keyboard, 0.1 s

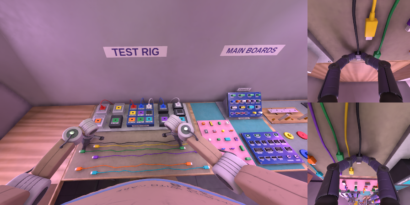R 176 673 267, 34 94 1, -4 0 100, 9, tips 0 -12 146, 0 14 147. L -435 673 248, -47 88 -1, 3 0 -100, 10, tips 0 12 145, 0 -14 146. Base. Head 0 48. Camera 1489, 0 75 67, 100 0 0

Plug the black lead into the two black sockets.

R> r2 x9 thumb 0 -3 4 index 0 3 6 L> r3 x10 thumb 0 2 1 index 0 -2 3
